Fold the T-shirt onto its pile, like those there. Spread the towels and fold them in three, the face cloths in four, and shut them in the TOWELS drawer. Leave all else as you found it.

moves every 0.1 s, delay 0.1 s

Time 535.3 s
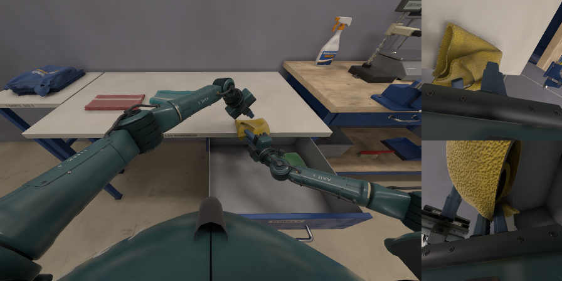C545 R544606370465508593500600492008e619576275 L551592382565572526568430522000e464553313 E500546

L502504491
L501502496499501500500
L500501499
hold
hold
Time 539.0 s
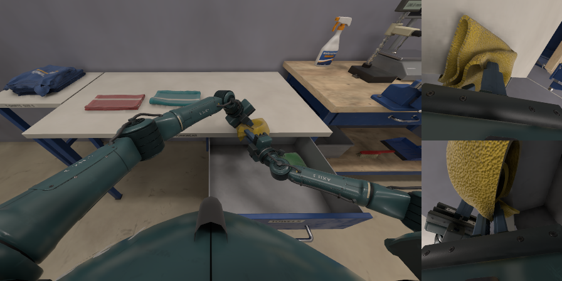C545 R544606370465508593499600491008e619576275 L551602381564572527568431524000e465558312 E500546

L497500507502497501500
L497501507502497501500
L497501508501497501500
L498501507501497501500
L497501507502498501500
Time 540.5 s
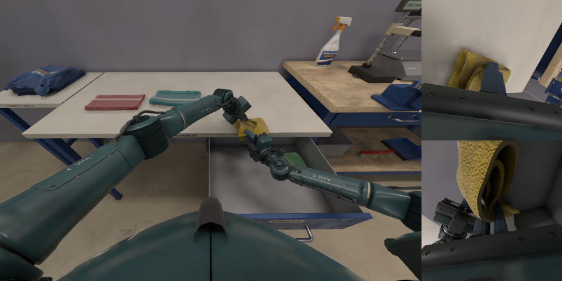C545 R544606370465508593499600492008e619576275 L547602390557572539568432527000e468556311 E500546

L499497500
L498492501
L496487502
L495483501
L493480499499501501500
L490479497499502502510
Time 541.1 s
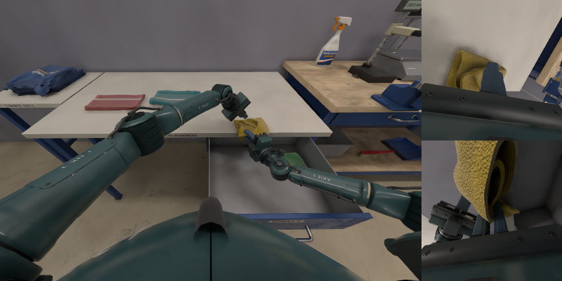C545 R544606370465508593499600492008e619576275 L546597391557572539568432527000e465554313 E500546

L489480495498502503507
L487481494498503505506
L487484493497503506500
L488487493497503506503
L490491493498503505500
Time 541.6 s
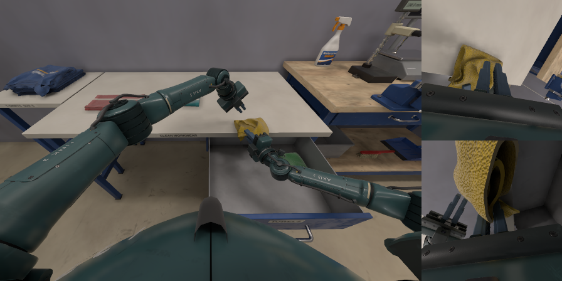C545 R544606370465508593500600492008e619576275 L540587388553577534574438526008e459547315 E500546

L492493495499502503500
L496497497499501502500
hold
hold
hold
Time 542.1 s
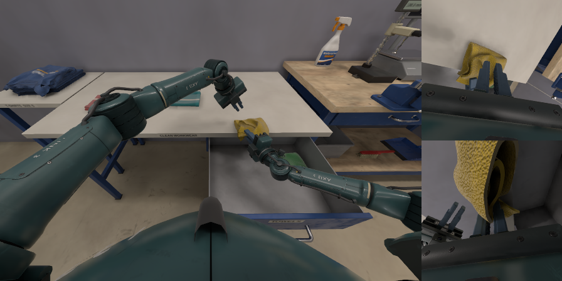C545 R544606370465508593500600492008e619576275 L536584386550581531578442525009e456545315 E500546

L503501499500500499500
L508502499500501497503
L513504498500501496503
L516507497499501495494
L518509496499501494500
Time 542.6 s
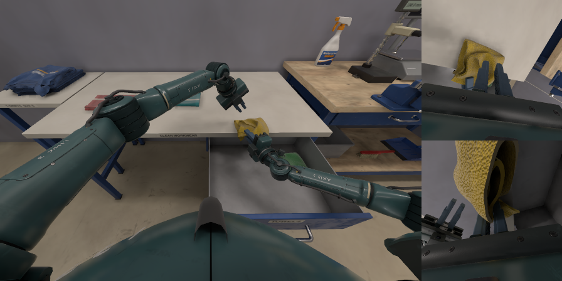C545 R544606370465508593500600492008e619576275 L540585385554579530575439525012e458546315 E500546

L518511498499501494492
L517513498500501495500
L516515498500501496500
L513517498500500497500
L510518499500500498500
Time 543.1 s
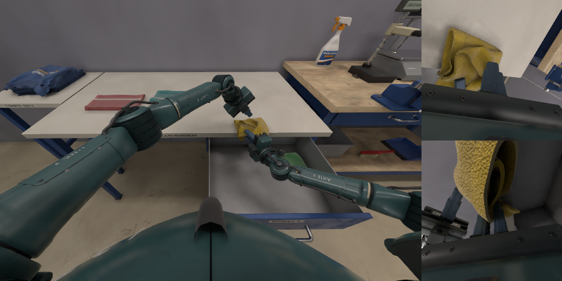C545 R544606370465508593500600492008e619576275 L549592384561574528570433524000e464551313 E500546

L507518500
L505517500
L503513500
L501510500
hold
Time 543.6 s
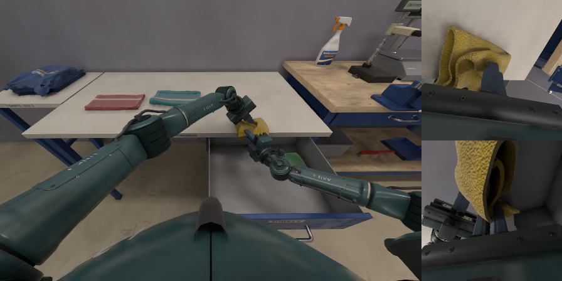C545 R544606370465508593500600492008e619576275 L552601384562573528569432524000e470555311 E500546

L500502500
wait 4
L500501500
L500502500
hold
L500502500
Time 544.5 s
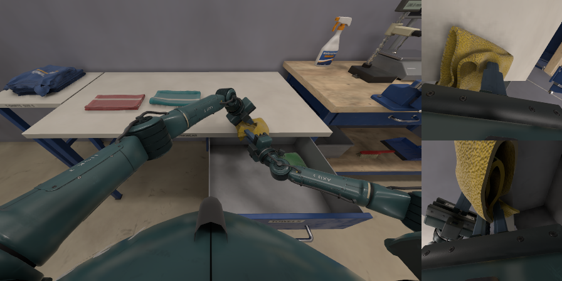C545 R544606370465508593500600492008e619576275 L552602384562573528569432524000e470556311 E500546

hold
L500502500
hold
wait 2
L500502500
hold
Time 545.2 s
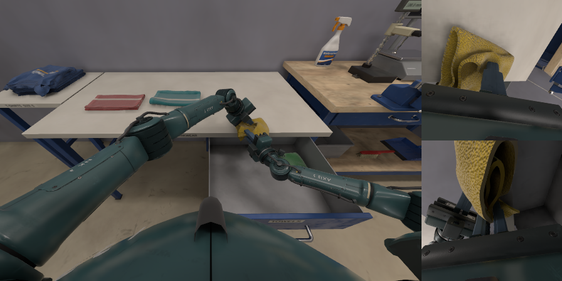C545 R544606370465508593500600492008e619576275 L552602384562573528569432524000e470556311 E500546

hold
hold
R500500500500500500510
R500500500500500500517
R500501500
R500502499500501499514
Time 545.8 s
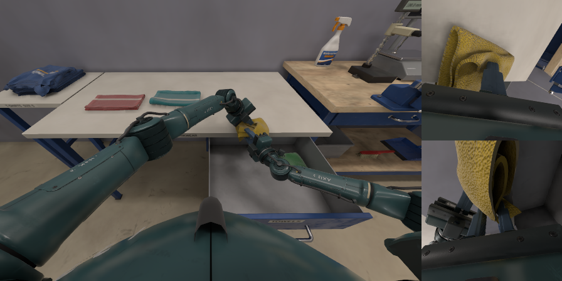C545 R544606370465508593499600492025e619576275 L552603384562573528569432524000e470556311 E500546

R499502497
R498502495499500500519
R497503492
R497503489500500500515
R496503484500501500500
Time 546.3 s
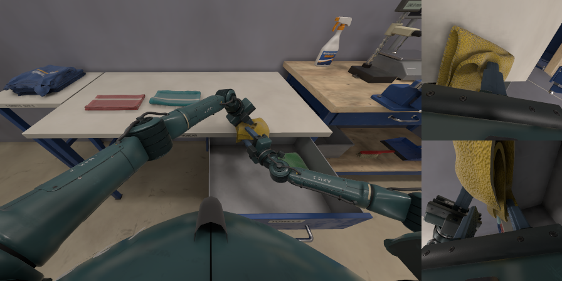C545 R544607368465509593500600491053e619577274 L552603384562573528569432524000e470556311 E500546

R495502481499502499507
R496501478498503499500
R499500478498504500503
R503499478497505499500
R507498479495506499504
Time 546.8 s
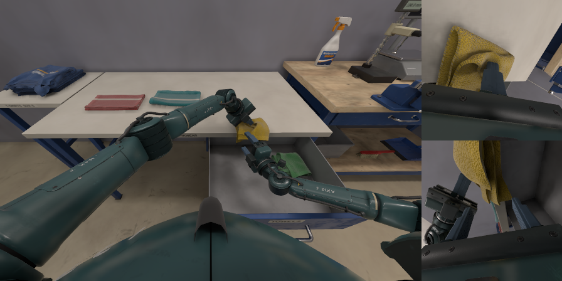C545 R542607357470511595500599489072e621578271 L552603384562573528569432524000e470556311 E500546

R512496482495508499500
R516496486495509499503e507492496
R520496490495508498500
R522495494496507498500
R521495497497505499500
